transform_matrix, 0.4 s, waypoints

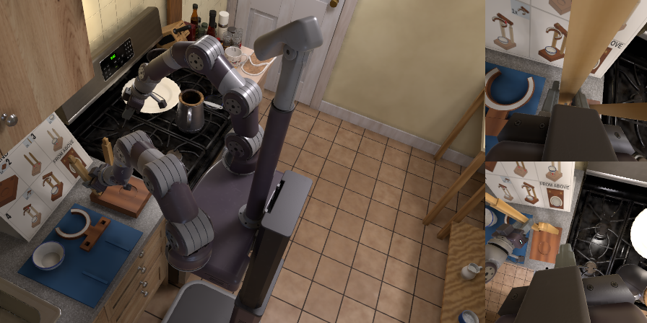R 525 -213 1236, 38 16 -91, 40 -91 1, 0. L 574 -13 1038, 72 -5 -69, 8 -98 16, 27. Base. Camera -175 718 2355, 16 -63 -76, -91 -39 13
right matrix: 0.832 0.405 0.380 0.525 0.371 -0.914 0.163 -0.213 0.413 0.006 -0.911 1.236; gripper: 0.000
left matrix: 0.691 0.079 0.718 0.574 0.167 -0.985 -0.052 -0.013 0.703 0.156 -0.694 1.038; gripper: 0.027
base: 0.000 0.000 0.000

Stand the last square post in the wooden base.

right matrix: 0.831 0.405 0.381 0.525 0.371 -0.914 0.163 -0.214 0.414 0.006 -0.910 1.236
left matrix: 0.566 0.066 0.822 0.557 0.045 -0.998 0.050 -0.028 0.823 0.009 -0.568 1.034; gripper: 0.000
